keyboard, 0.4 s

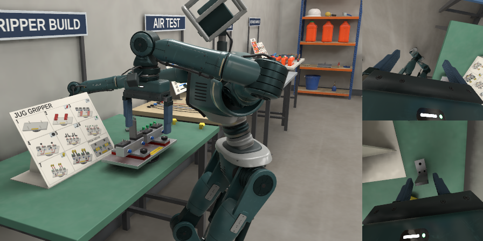R -521 515 1647, -7 97 -22, -94 1 35, 52. L -87 263 890, 0 100 0, -87 0 50, 110. Base. Camera 578, 0 27 96, 100 0 0

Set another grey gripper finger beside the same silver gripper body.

R> f15
